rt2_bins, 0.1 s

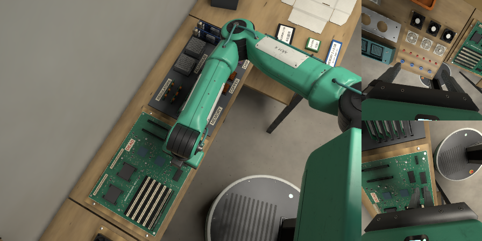R 452 -105 65, 0 -1 -100, -97 22 0, 11. L 511 334 224, 0 0 -100, 0 -100 0, 110. Base. Camera 399 97 981, 10 -33 -94, -96 -27 0

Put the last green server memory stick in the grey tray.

0 130 147 128 128 128 128 229 128 128 128 128 128 128 0 128 128 128
